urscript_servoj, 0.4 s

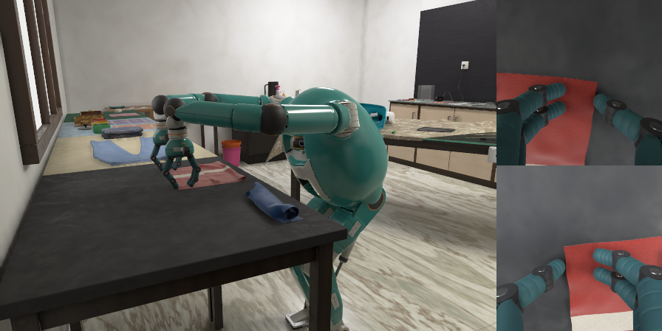R joints 121 43 -77 62 97 -94 -135, 635 -110 857, -3 -1 -100, -100 1 3, 30, tips 0 -24 145, 12 23 146, -12 23 146. L joints 118 46 -71 63 -87 97 44, 636 137 857, -4 0 -100, 100 1 -4, 30, tips 0 24 145, 12 -23 146, -12 -23 146. Torso joints 339. Base. Camera 889 1279 1188, -38 -90 -24, -92 39 -2
servoj([2.1173, 0.7586, -1.3515, 1.0760, 1.6925, -1.6388, -2.3491]) # right
rq_move(194) # right
set_thumb([0.000, -0.024, 0.145]) # right
set_index([0.012, 0.023, 0.146]) # right
set_middle([-0.012, 0.023, 0.146]) # right
servoj([2.0528, 0.8077, -1.2444, 1.0976, -1.5149, 1.6894, 0.7643]) # left
rq_move(194) # left
set_thumb([0.000, 0.024, 0.145]) # left
set_index([0.012, -0.023, 0.146]) # left
set_middle([-0.012, -0.023, 0.146]) # left
set_torso([0.339])
set_base([0.000, 0.000, 0.0000])

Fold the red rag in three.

servoj([2.1096, 0.7696, -1.3483, 1.1039, 1.6998, -1.6413, -2.3359]) # right
rq_move(255) # right
set_thumb([0.000, 0.010, 0.130]) # right
set_index([0.012, -0.005, 0.136]) # right
set_middle([-0.012, -0.005, 0.136]) # right
servoj([2.0419, 0.8220, -1.2435, 1.1348, -1.5091, 1.6904, 0.7849]) # left
rq_move(255) # left
set_thumb([0.000, -0.010, 0.131]) # left
set_index([0.012, 0.005, 0.136]) # left
set_middle([-0.012, 0.004, 0.136]) # left
